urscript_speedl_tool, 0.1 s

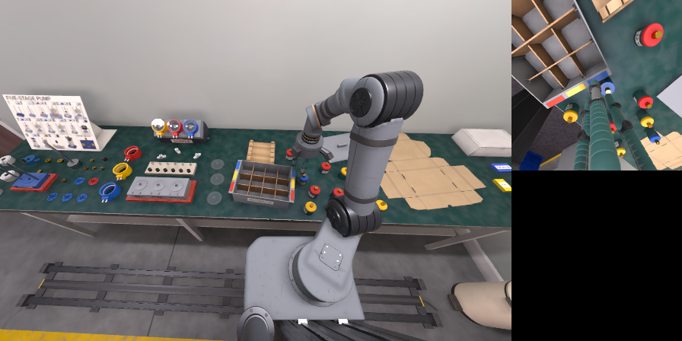R 201 640 459, 0 100 -1, -7 1 100, 36. Base. Head 0 54. Camera 765, 0 81 58, 100 0 0

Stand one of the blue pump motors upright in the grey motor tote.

speedl(in_tool([-0.099, 0.031, 0.057, -0.08, 0.08, 0.16]), a=5)
rq_move(183)
set_base([0.000, 0.000, 0.00])
set_head([0.00, 0.00])
